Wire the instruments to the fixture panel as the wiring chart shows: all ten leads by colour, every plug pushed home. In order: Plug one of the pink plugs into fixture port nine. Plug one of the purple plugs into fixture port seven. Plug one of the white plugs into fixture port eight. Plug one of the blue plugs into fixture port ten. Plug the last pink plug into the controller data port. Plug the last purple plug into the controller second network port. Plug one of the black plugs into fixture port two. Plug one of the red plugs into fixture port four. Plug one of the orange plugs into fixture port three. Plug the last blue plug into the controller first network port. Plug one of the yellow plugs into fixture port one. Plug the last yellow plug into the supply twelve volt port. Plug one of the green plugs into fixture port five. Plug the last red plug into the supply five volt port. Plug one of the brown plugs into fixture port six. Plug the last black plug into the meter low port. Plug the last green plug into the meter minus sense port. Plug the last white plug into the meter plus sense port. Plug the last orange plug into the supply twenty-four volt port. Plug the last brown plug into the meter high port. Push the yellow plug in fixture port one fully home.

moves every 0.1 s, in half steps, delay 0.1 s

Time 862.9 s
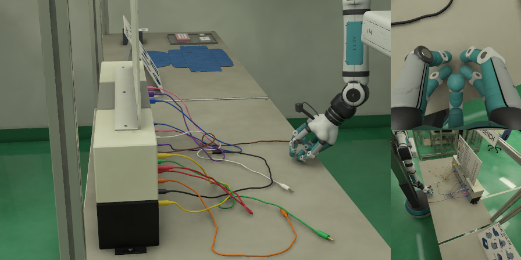C520 R580672667442581512576547545025t500476647i523492647m510513645r513483593l484495645e614520670

Rm507509503l489496504
Rm507510503l487496504
Rm506511503l487497504
R500502497m503509504l488499504
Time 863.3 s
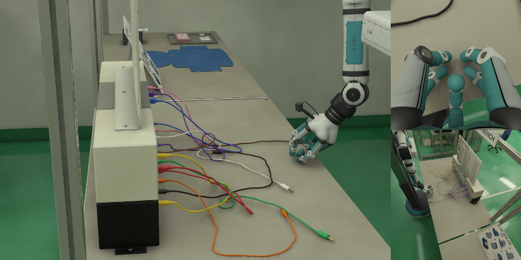C520 R580672668442581512576547545030t500476647i523492647m514518646r513483593l480492647e614520670

Rm500507504l491502504
hold
Rm496497499l504503499
R498504496m494496498l506506498
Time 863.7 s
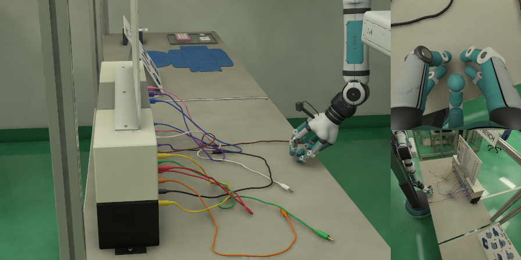C520 R580671668442581512576547545030t500476647i523492647m515518648r513483593l478491648e614519670

R500498497m492495496l508508496
R501490499m491496496l507509496
R506480497m498500499l501502499
R513472495m503502502l497497502
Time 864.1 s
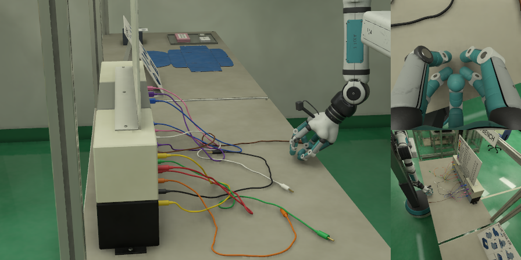C520 R580669667443581512576547545024t500476647i523492647m506513644r513483593l486500644e615517670

R520468494m505503503l495495503
R522468494m504502502l496496502
R520474494
R515482495
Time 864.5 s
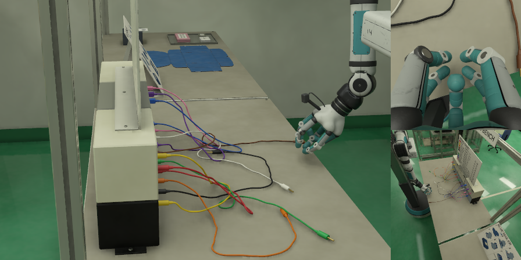C520 R585663666443581512576547545027t500476647i523492647m511516647r513483593l481494647e620511670

R508490497
hold
hold
hold
R490498499500502500500
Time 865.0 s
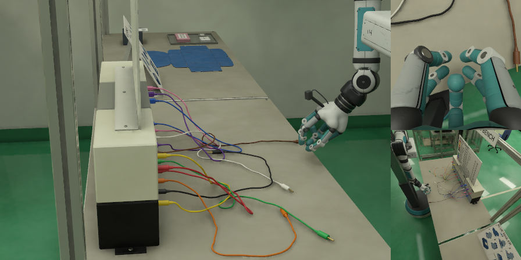C520 R586662666442581512576547545028t500476647i523492647m511516647r513483593l481494647e621510670

R477500501500504500500
R461500504500506500500
R447500508500508500500
R432500508500512500500
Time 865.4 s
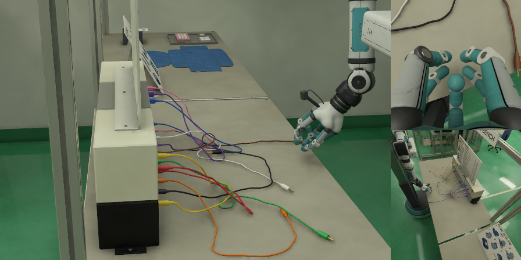C520 R580662667443581513577547542028t500476647i523492647m511516647r513483593l481494647e612510668

R423500510500514500500
R420500510500514500500
R421502511503514500500
R424504511503512500500
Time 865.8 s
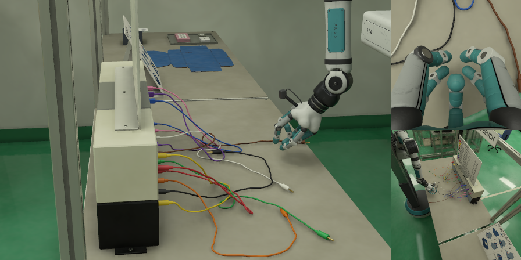C520 R563663670445581519581547534028t500476647i523492647m511516647r513483593l481494647e593510662

R428508513500510500500
R438516514500508500500
R451522515
R465526511
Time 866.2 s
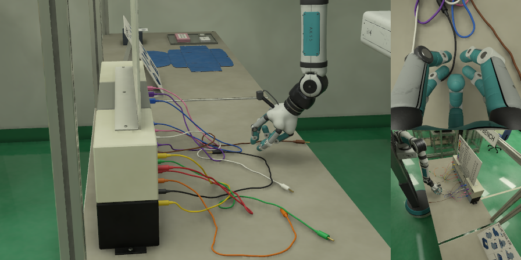C520 R548666673446581523583547529028t500476647i523492647m511516647r513483593l481494647e582514657

R479526508
R492522503
R497518500
R500512497
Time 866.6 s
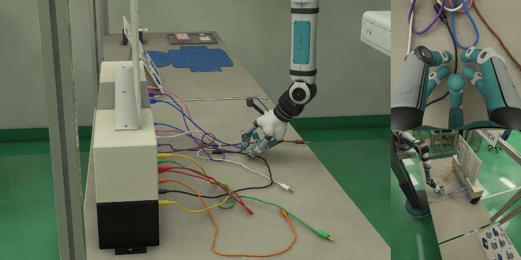C520 R544671675446581523583547529028t500476647i523492647m511516647r513483593l481494647e580519657

R501508499m500502500
Rm499504501l496502501
Rm498507501l494503502
Rm497509502l491505503
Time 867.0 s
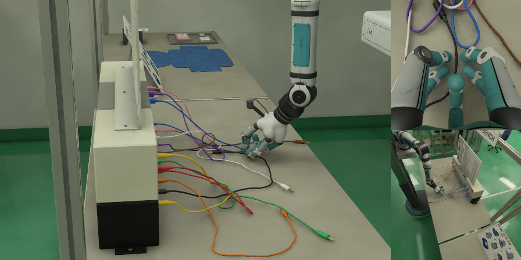C520 R544672675446581523583547529027t500476647i523492647m513514646r513483593l483492646e580520657

Rm496512503l489506504
Rm490498500l505508500
R501508499m491494497l509506497
Rm490493495l509506496
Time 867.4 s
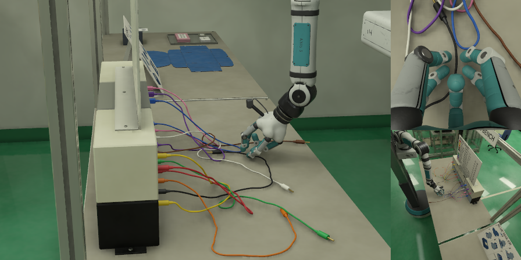C520 R544672675446581523583547529025t500476647i523492647m510513646r513483593l485495646e580520657

Rm492496496l503504498
Rm498501501l497500503
Rm503503503l495499504
Rl493498505
hold
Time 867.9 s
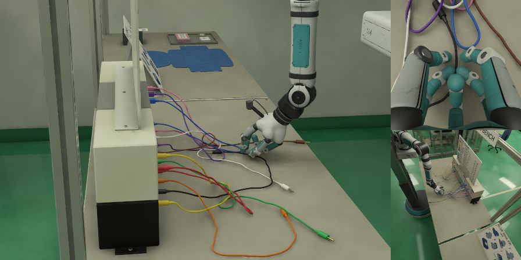C520 R544673675446581523583547529020t500476647i523492647m504508643r513483593l491497644e580520657

hold
hold
R508502497
R515502495500496500500
R527500492500492500500
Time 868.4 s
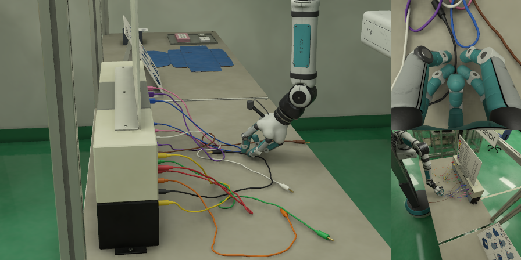C520 R545673675446581523583547530021t500476647i523492647m507508644r513483593l491494645e581520657

R539500490500490500500
R542500490500490500500
R542500490500488500500m497500500l499504501
R542500490500488500500m495497498l502506500
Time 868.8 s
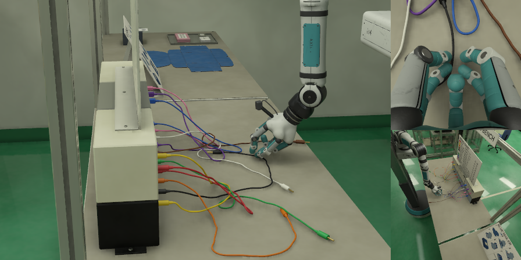C520 R552672673444581519580547536022t500476647i523492647m507509644r513483593l489492646e588520661

R542500490499490499500m494496497l504506499
R541500489499494499500m495497497
R539498490500496500500m497498498l502504499
R539498490500496500500l503504499
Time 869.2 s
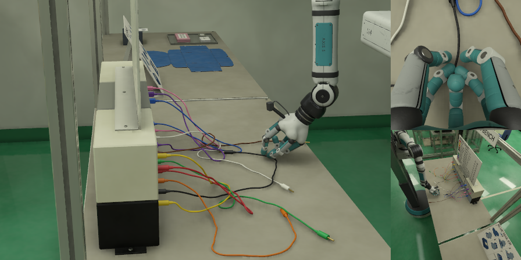C520 R561673671443581515578547540019t500476647i523492647m502506642r513483593l493496645e595520665

R538498492500496500500
R536500490500496500500
R536500490500496500500l503504498
R536498490500496500500
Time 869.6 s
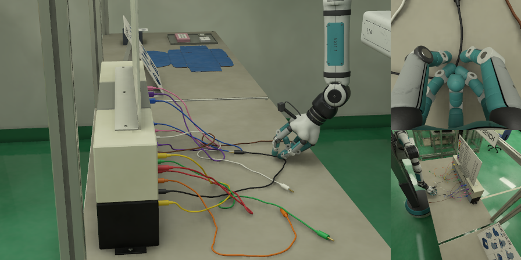C520 R569673670443581513577547543019t500476647i523492647m502506642r513483593l495496646e603520667

R538498489
R538500489500498500500l502503498
R536500490500496500500
R528498493
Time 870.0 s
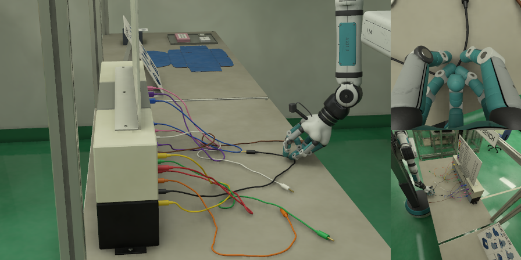C520 R577673668442581512576548545019t500476647i523492647m502507642r513483593l494496645e611521670

R520498494
R510500495
R503500497
hold
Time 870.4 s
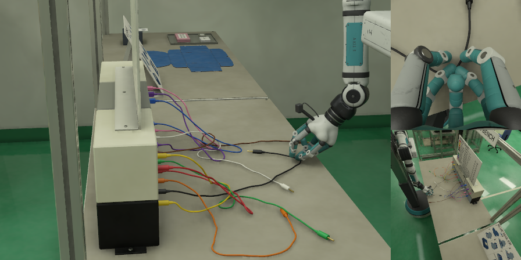C520 R579673667442581512576548545019t500476647i523492647m502506642r513483593l495497645e614521670

hold
Rm508507503l493499501
hold
Rm508507504l493499501
Rm508509504l493499501
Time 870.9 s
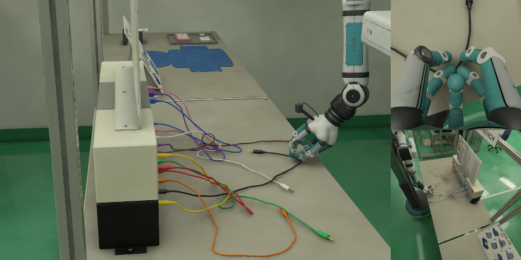C520 R579672667442581512576548545023t500476647i523492647m507510644r513483593l491496645e614521670

Rm508510505l493499501
Rm508511505l493499500
Rm507514506l493500500
Rm506516506l490498502
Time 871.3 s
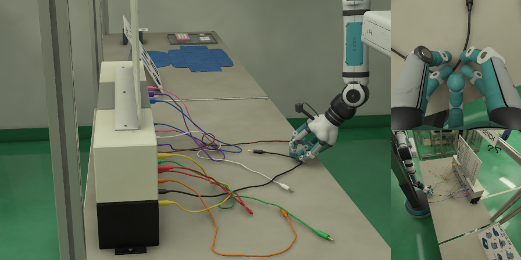C520 R579672667442581512576548545026t500476647i523492647m512513645r513483593l486495644e614520670

Rm504517506l494499503
Rm503518506l495498504
Rm501519505l497499503
Rm500520505
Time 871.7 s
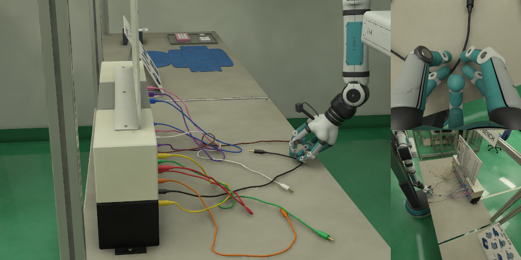C520 R579672667442581512576548545027t500476647i523492647m512514646r513483593l483495645e614520670

Rl495498504
R500502500l493498504
R503498500l492497505
R501492501500500500500
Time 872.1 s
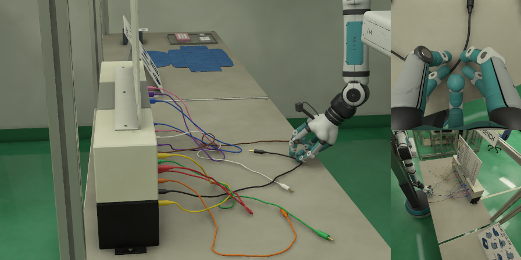C520 R579671667442581512575548545028t500476647i523492647m511517647r513483593l481493647e614519670

R496482504500498503500
R488476510500498508500m502493498l502502497
R478470518502498515500m502483495l504502498
R468470525504498520500m501486496l504502497
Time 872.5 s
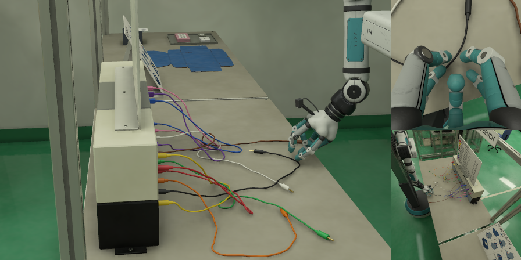C520 R578668668440579511574550546034t500476647i523492647m512527650r513483593l476492650e615517670

R457476528505496521500m499498499
R453482527504496520500
R456488521503498514500m499503501
R464494513502500510500
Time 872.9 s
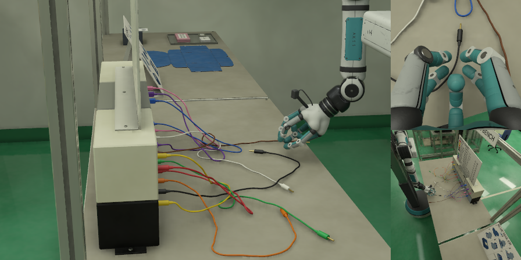C520 R568662675428568512564559549027t500476647i523492647m512515646r513483593l481494647e612518670

R473498505
R485500502501500501500
hold
hold
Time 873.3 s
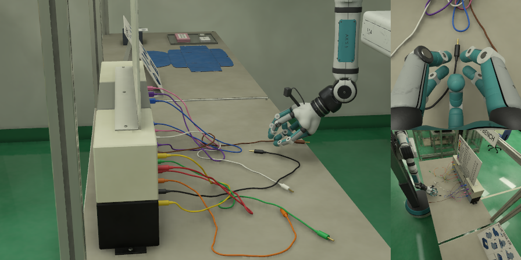C520 R563662677426566512562561550028t500476647i523492647m512516647r513483593l481494647e610519669

hold
hold
R493502499500502500500
R486504501500504500500
R477510501500506500500
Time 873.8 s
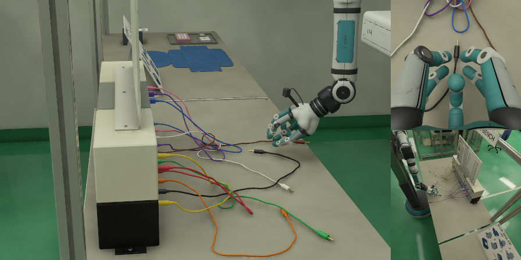C520 R562663677426566513563561549028t500476647i523492647m512516647r513483593l481494647e608520669

R469514501500508500500
R466520504501510501500
R469524504501508501500
R479526502500506500500
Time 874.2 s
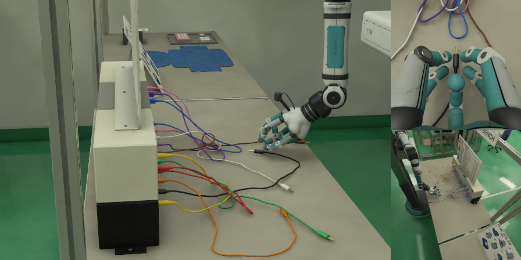C520 R555667678426566517565561545028t500476647i523492647m512516647r513483593l481494647e603523667

R489524500
R494520497
R499516499
R501508499
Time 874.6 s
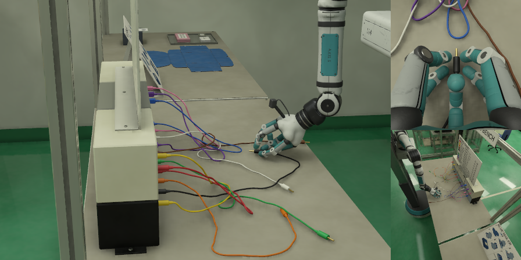C520 R553672678427566519566561544027t500476647i523492647m512515646r513483593l482493646e599529666

R501506499m500502501
R499506499m499505502l497504501
Rm498507502l495506501
R499504499m497510503l494508502
Rm497512503l492510502
